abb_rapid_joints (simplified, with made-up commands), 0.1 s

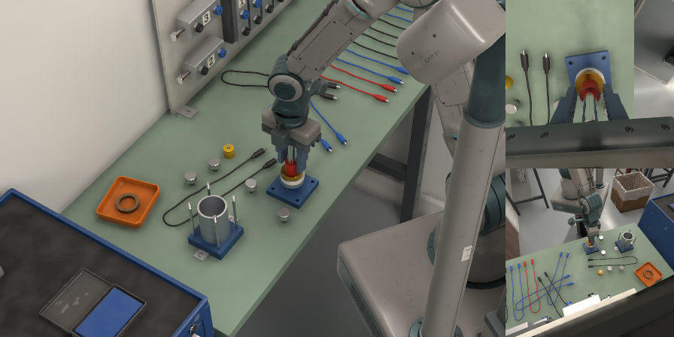R joints -8 28 29 124 -24 33 112, 402 215 88, 0 0 -100, -85 -53 0, 37. Torso joints 514. Base. Camera -678 629 1336, 65 -20 -74, -34 -94 -5
MoveAbsJ [-7.7,27.6,28.7,124.5,-23.7,33.5,112.0], v10, fine, tool0;
g_MoveTo 36.7;
Set_torso [513.5];
Set_base [0.0,0.0,0.0];

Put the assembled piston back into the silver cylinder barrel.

MoveAbsJ [-5.6,24.4,31.0,123.7,-20.5,37.1,109.1], v150, fine, tool0;
